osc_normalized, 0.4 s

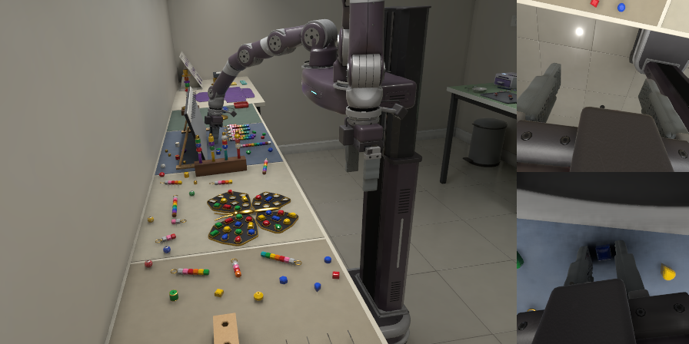R 475 -541 18, 16 5 -99, 27 -96 0, 29. L 163 490 241, 0 0 -100, 0 -100 0, 94. Base. Camera 470 1239 599, -10 -91 -40, -99 14 -6

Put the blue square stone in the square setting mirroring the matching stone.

[0.001, 0.002, -0.004, 0.000, 0.000, 0.000, 0.99, 0.000, 0.000, 0.000, 0.000, 0.000, 0.000, -1.00, 0.000, 0.000, 0.000]
